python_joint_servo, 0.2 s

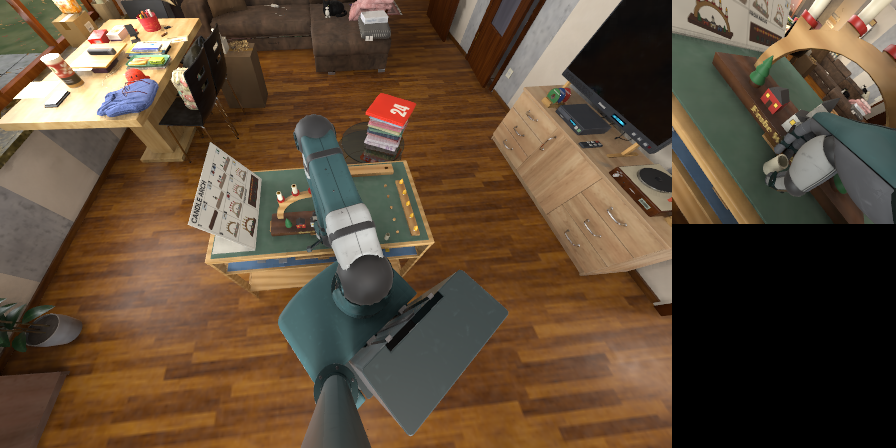R joints 20 69 134 -60 0, 385 -103 798, 0 0 -100, 94 -34 0, 28, tips 15 25 125, 24 68 126, 7 68 125. Torso joints 775. Base. Camera -9 131 1709, 38 -31 -87, -63 -77 0
arm.servo_j([0.351, 1.197, 2.341, -1.043, 0.000])
arm.gripper.move(0.028)
arm.move_thumb(0.015, 0.025, 0.125)
arm.move_index(0.024, 0.068, 0.126)
arm.move_middle(0.007, 0.068, 0.125)
torso.move(0.775)
base.move(0.000, 0.000, 0.000)

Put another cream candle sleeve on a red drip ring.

arm.servo_j([0.351, 1.197, 2.340, -1.041, 0.000])
arm.gripper.move(0.016)
arm.move_thumb(0.015, 0.032, 0.125)
arm.move_index(0.024, 0.062, 0.126)
arm.move_middle(0.007, 0.063, 0.125)
base.move(0.000, 0.000, -0.001)
